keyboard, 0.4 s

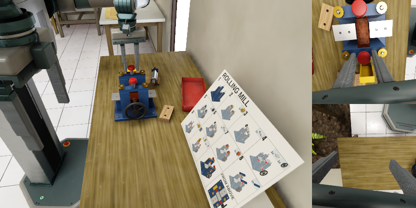R -219 285 316, 0 100 0, 2 0 100, 128. L -108 427 796, 0 100 0, -98 0 -21, 38. Base. Camera 1424, 0 62 79, 100 0 0

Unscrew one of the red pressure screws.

L> a1 x19
